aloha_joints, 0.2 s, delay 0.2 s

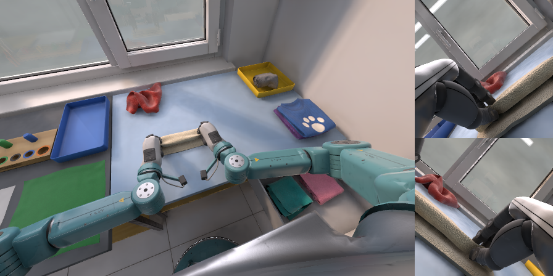R joints 48 42 -78 120 -40 -69 93, 544 -124 738, 66 9 -74, 74 4 67, 4, tips 15 33 124, 22 51 126, 4 53 127. L joints 59 27 -90 112 -36 -81 95, 550 40 739, 66 -9 -74, -74 4 -67, 3, tips 15 -35 125, 22 -53 126, 4 -53 126. Torso joints 163. Base. Head -20 54. Camera 203 -25 1204, 55 -20 -81, -34 -94 0
[1.028, 0.470, -1.578, 1.952, -0.632, -1.406, 1.650, 0.03, 0.015, -0.035, 0.125, 0.022, -0.053, 0.126, 0.004, -0.053, 0.126, 0.834, 0.737, -1.366, 2.088, -0.699, -1.201, 1.626, 0.05, 0.015, 0.033, 0.124, 0.022, 0.051, 0.126, 0.004, 0.053, 0.127, 0.163, 0.000, 0.000, 0.000, -0.351, 0.951]

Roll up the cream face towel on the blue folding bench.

[1.087, 0.473, -1.495, 2.023, -0.286, -1.440, 1.517, 0.27, 0.015, -0.027, 0.124, 0.021, -0.068, 0.125, 0.004, -0.067, 0.125, 0.936, 0.751, -1.330, 2.170, -0.298, -1.266, 1.460, 0.28, 0.015, 0.027, 0.124, 0.021, 0.069, 0.125, 0.004, 0.067, 0.125, 0.163, 0.000, 0.000, 0.000, -0.350, 0.951]
